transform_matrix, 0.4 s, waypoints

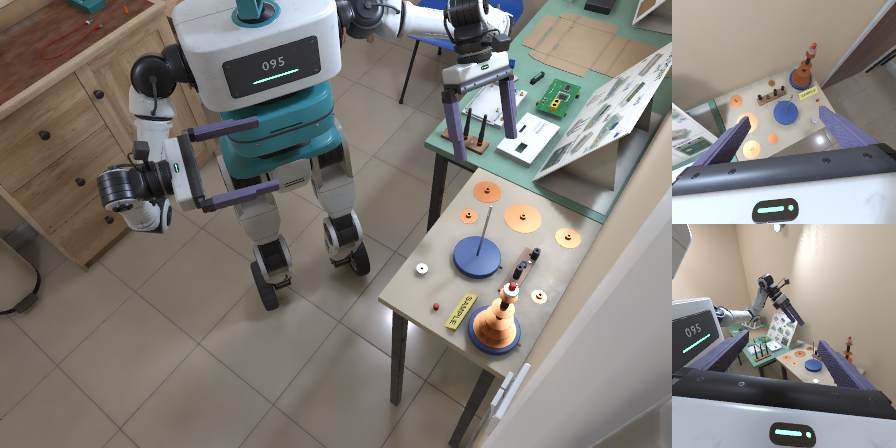R 368 -91 395, 3 100 -7, 97 -5 -24, 128. L 448 342 305, 55 -2 -83, 20 -97 15, 128. Base. Camera 1034 -142 1074, -56 14 -82, 36 93 -8
right matrix: 0.243 0.970 0.030 0.368 0.061 -0.046 0.997 -0.091 0.968 -0.240 -0.070 0.395; gripper: 0.128
left matrix: 0.811 0.200 0.550 0.448 0.251 -0.968 -0.018 0.342 0.529 0.153 -0.835 0.305; gripper: 0.128
base: 0.000 0.000 0.000

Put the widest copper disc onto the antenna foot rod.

right matrix: 0.243 0.970 0.031 0.368 0.060 -0.047 0.997 -0.091 0.968 -0.240 -0.070 0.396
left matrix: 0.813 0.293 0.503 0.472 0.251 -0.956 0.151 0.354 0.526 0.003 -0.851 0.270
